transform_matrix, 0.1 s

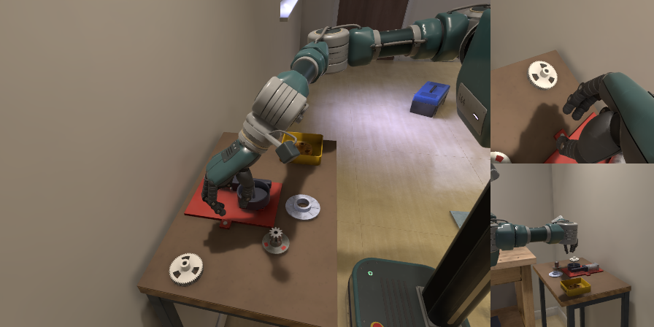R 566 255 104, -1 0 -100, 90 43 -1, 28, tips 14 25 124, 24 68 125, 7 68 125, -10 40 66, -22 39 59. Base. Camera 428 639 521, 21 -76 -61, -97 -22 -6
matrix: -0.426 0.905 -0.014 0.566 0.905 0.426 -0.002 0.255 0.004 -0.013 -1.000 0.104; gripper: 0.028; thumb: 0.014 0.025 0.124; index: 0.024 0.068 0.125; middle: 0.007 0.068 0.125; ring: -0.010 0.040 0.066; little: -0.022 0.039 0.059
base: 0.000 0.000 0.000

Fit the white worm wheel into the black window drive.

matrix: -0.457 0.889 -0.007 0.583 0.889 0.457 0.002 0.301 0.005 -0.006 -1.000 0.092; gripper: 0.029; thumb: 0.015 0.025 0.124; middle: 0.007 0.069 0.125; little: -0.021 0.039 0.059
